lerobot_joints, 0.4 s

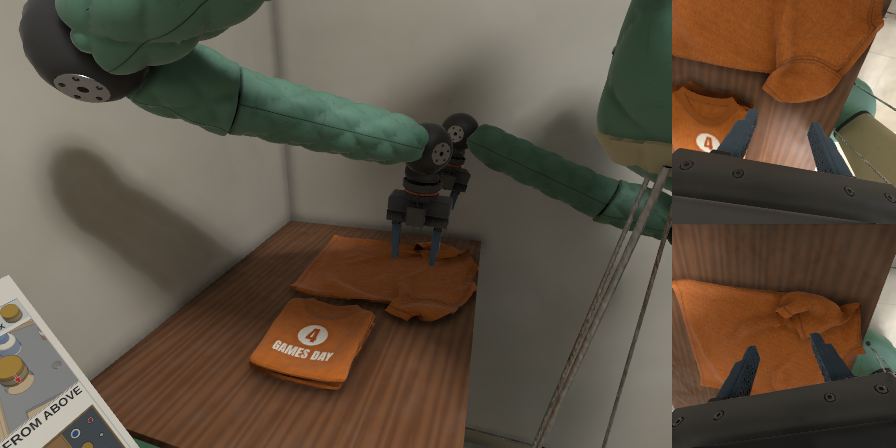R joints 0 20 -11 118 25 -98 65, 609 -245 134, 20 14 -97, -67 -71 -24, 62. L joints 73 27 -116 124 54 -75 45, 466 5 148, 6 3 -100, -87 -49 -7, 61. Torso joints 943. Base. Camera 26 563 501, 71 -59 -38, -65 -76 -4
{"right_j1.pos": 0.2, "right_j2.pos": 20.2, "right_j3.pos": -10.9, "right_j4.pos": 117.5, "right_j5.pos": 24.9, "right_j6.pos": -98.3, "right_j7.pos": 64.6, "right_grip.pos": 57, "left_j1.pos": 72.8, "left_j2.pos": 27.1, "left_j3.pos": -116.1, "left_j4.pos": 123.5, "left_j5.pos": 53.6, "left_j6.pos": -75.1, "left_j7.pos": 45.4, "left_grip.pos": 56, "t1.pos": 943.5, "forward.pos": 0.0, "left.pos": 0.0, "turn_left.pos": 0.0}

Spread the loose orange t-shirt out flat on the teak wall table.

{"right_j1.pos": 1.0, "right_j2.pos": 25.3, "right_j3.pos": -14.8, "right_j4.pos": 117.1, "right_j5.pos": 29.6, "right_j6.pos": -95.7, "right_j7.pos": 51.3, "right_grip.pos": 54, "left_j1.pos": 72.1, "left_j2.pos": 27.8, "left_j3.pos": -116.2, "left_j4.pos": 121.7, "left_j5.pos": 54.0, "left_j6.pos": -73.2, "left_j7.pos": 43.3, "left_grip.pos": 52, "t1.pos": 943.5, "forward.pos": 0.0, "left.pos": 0.0, "turn_left.pos": 0.0}
